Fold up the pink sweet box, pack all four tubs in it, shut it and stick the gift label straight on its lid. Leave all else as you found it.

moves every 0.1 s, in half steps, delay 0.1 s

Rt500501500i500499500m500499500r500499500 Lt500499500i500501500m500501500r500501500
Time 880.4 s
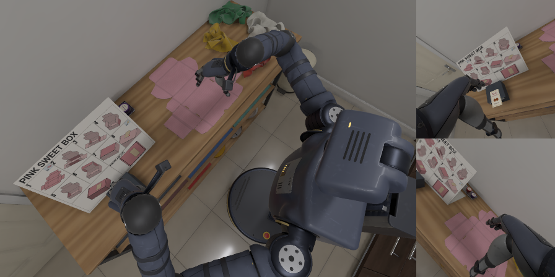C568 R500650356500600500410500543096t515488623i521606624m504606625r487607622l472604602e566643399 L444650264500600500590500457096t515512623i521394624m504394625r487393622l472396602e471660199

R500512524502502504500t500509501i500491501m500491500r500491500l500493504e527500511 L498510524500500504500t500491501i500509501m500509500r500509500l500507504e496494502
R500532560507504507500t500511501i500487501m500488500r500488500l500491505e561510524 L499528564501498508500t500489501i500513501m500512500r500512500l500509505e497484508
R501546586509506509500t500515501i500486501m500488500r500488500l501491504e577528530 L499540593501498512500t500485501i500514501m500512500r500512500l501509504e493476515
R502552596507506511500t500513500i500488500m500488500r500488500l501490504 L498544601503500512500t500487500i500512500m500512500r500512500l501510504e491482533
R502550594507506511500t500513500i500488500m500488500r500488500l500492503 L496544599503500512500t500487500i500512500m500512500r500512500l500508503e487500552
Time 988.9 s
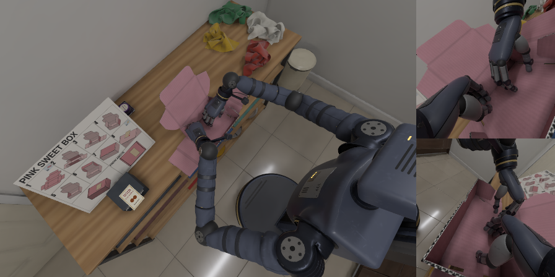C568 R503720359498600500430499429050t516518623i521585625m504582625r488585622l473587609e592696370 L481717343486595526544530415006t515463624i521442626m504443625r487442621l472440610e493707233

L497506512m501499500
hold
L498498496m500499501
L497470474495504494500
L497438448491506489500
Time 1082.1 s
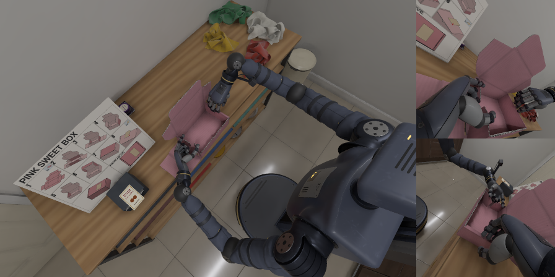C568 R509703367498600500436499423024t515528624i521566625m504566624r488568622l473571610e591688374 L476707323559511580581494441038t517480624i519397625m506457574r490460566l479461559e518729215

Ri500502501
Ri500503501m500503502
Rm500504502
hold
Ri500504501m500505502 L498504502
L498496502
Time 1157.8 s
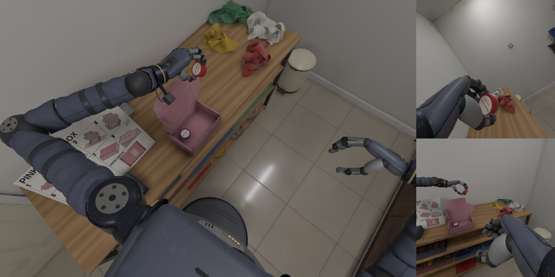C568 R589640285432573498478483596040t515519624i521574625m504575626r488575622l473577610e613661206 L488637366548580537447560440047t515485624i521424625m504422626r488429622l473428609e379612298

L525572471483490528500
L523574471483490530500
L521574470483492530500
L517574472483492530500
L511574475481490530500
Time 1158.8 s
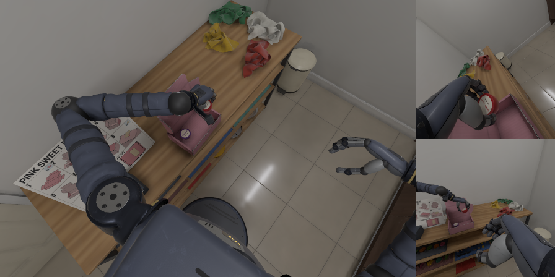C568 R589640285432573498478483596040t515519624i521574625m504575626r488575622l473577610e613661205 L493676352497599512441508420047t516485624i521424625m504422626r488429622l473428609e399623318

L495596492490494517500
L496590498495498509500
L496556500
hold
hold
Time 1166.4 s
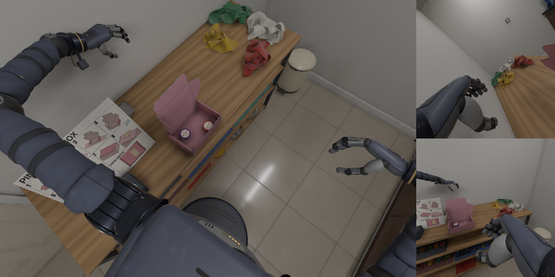C568 R589640286432573498479483596040t515519624i521574625m504575626r488575622l473577610e613661205 L407646402524589538430543443064t515493624i521414626m504414625r488413622l473412609e384588298

L445520433491512527500
L447522435491514527500i500499500
L448522439491514527500
L446526441489514527500
L444528441489514525500
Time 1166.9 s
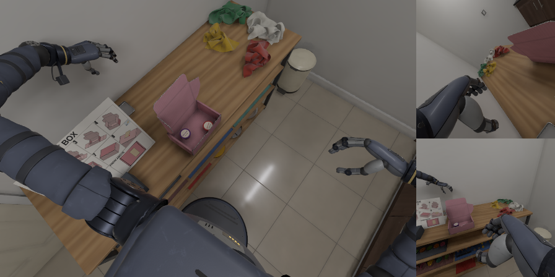C568 R589640285432573498478483596040t515519624i521574625m504575626r488575622l473577610e613661205 L392652385505595530416520450074t515497624i521408626m504409625r488408622l473407607e384579291

L446532443488516523500
L448538445488518519500
L451548449487514515500
L455558454489510511500
L460564458493506507500
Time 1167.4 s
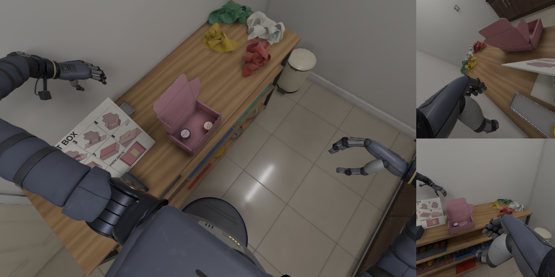C568 R589640285432573498478483596040t515519624i521574625m504575626r488575622l473577610e613661205 L377661369489597520408498461074t515497624i521408626m504409625r488408622l473407607e383577289

L462566458494504503500
L465568457494502503500
L467570457
L468570461496498500500
L468572461
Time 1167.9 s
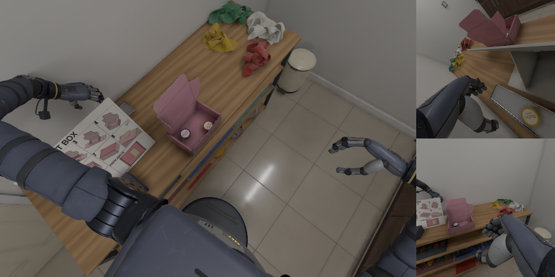C568 R589640285432573498479483596040t515519624i521574625m504575626r488575622l473577610e613661205 L367679358486598516407493465074t515497624i521408626m504409625r488408622l473407607e380585289

L468574463496500500500
L470576465496500500500
L475578470
L481574476
L490546485498500500500
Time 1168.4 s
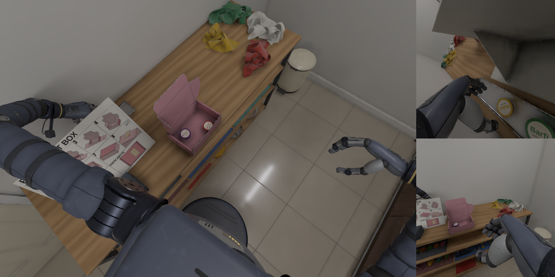C568 R589640285432573498479483596040t515519624i521574625m504575626r488575622l473577610e613661205 L359700348487598513407492464074t515497624i521408626m504409625r488408622l473407607e377598291

L497516494
hold
hold
hold
hold
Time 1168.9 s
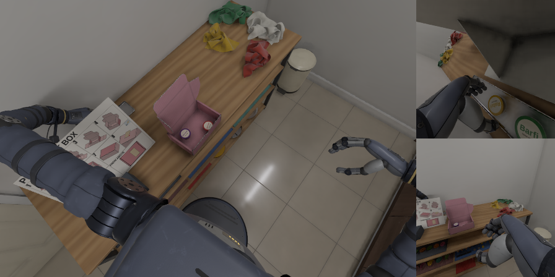C568 R589640285432573498479483596040t515519624i521574625m504575626r488575622l473577610e613661205 L358706346487598512407492464074t515497624i521408626m504409625r488408622l473407607e377602292

L500526500
L502550500
L502556500
L500542500
L500524500
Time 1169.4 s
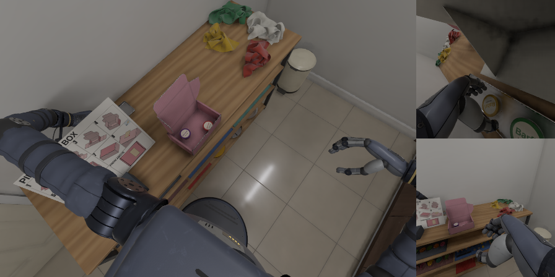C568 R589640285432573498479483596040t515519624i521574625m504575626r488575622l473577610e613661205 L358714346487599512407492464074t515497624i521408626m504409625r488408622l473407607e377609294

hold
hold
hold
Lt500495500i500503500m500504500r500503500l500509502
Lt500487500i500511500m500512500r500511500l500516502
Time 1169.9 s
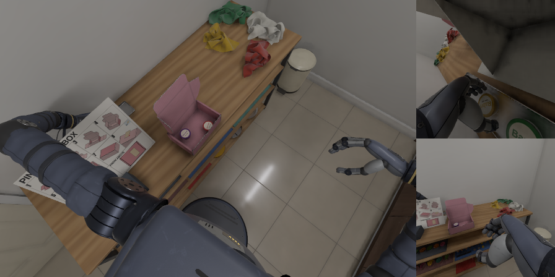C568 R589640285432573498479483596040t515519624i521574625m504575626r488575622l473577610e613661205 L358717346487598512407492464074t515497624i521408626m504409625r488408622l473407607e377612294

Lt500487500m500512500
Lt500488500i500511500m500512500r500511500l500505500
Lt500497500i500504500m500505500r500505500l500502500
Lt500503500i500505500m500499500r500505500
L500502500t500499500i500501500m500501500r500505500l500503500
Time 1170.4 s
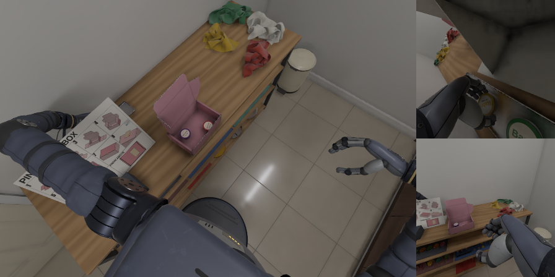C568 R589640285432573498479483596040t515519624i521574625m504575626r488575622l473577610e613661205 L358717346487598512407492464049t515485624i521421626m504421625r488421622l473421609e377612294

Lt500492499i500504499m500502499
L500494498t500486498i500506499m500504499
L500456498t501486498i500507499m500504499
L502416502t501486498i500509499m501506499r500502499l500502500
L509396513502500502500m501507499
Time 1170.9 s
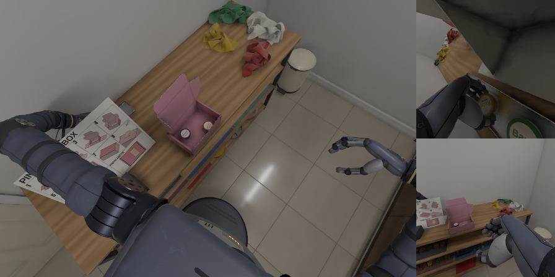C568 R589640286432573498478483596040t515519624i521574625m504575626r488575622l473577610e613661205 L358714346487599511407492464047t515484624i521423625m503421625r488426622l473424609e377609293

L523398524
L530404535502500500500
L532408541
L537412546504502500500
L539414548
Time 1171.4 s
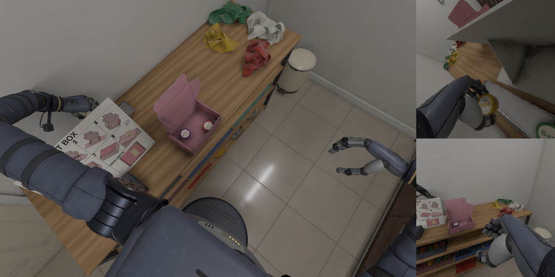C568 R589640285432573498478483596040t515519624i521574625m504575626r488575622l473577610e613661205 L364687353486598513407492464047t516484624i521423625m504422625r488428621l473426609e378589289

L541414548504500498500
L543416548506496495500
L547422551507494493500
L550430555509490491500
L554440559513486487500
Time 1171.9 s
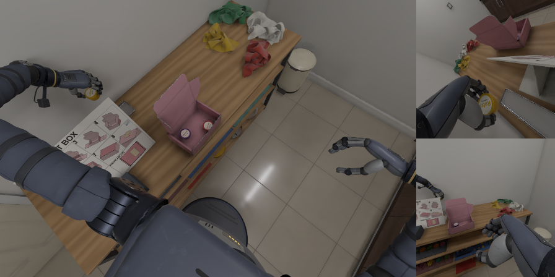C568 R589640285432573498478483596040t515519624i521574625m504575626r488575622l473577610e613661205 L375665367488598517407495462047t516484624i521424625m504422625r488428621l473426609e383578289

L560452560514482480500
L563462564515482474500
L563468566513482471500
L559470570511484471500
L559474570511486469500
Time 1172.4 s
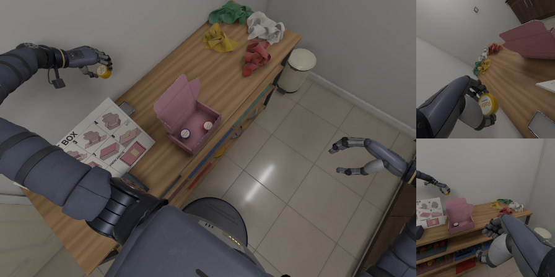C568 R589640285432573498479483596040t515519624i521574625m504575626r488575622l473577610e613661205 L392652384503596528416517449047t516484624i521424625m504422625r488428621l473426609e384579291

L563472570513486469500
L567470566513488469500
L574468553515494470500
L584468540519498474500
L591466525522500478500
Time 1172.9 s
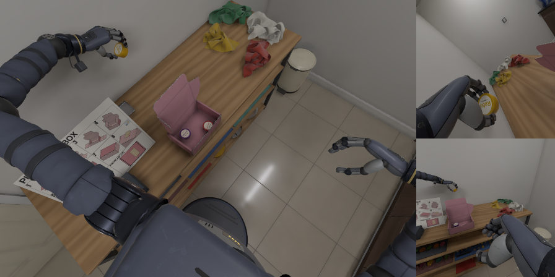C568 R589640285432573498479483596040t515519624i521574625m504575626r488575622l473577610e613661205 L410645402526589539430545444047t516484624i521424625m504422625r488428621l473426609e383589297

L596464512522502480500
L597462502522504480500
L596462494518502478500
L595464486514500478500
L596466480510498481500
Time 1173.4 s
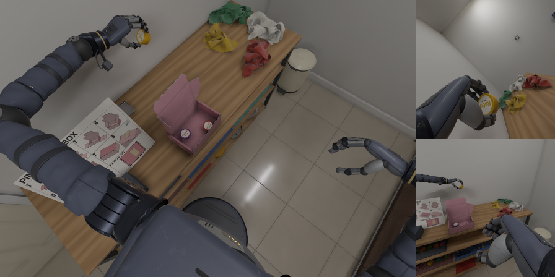C568 R589640285432573498478483596040t515519624i521574625m504575626r488575622l473577610e613661205 L436635405542573553440567455047t516484624i521424625m504422625r488428621l473426609e380599297

L596472472506498481500
L591476467502496484500
L567486471499498488500
L538496478497500494500
L522500484498500496500
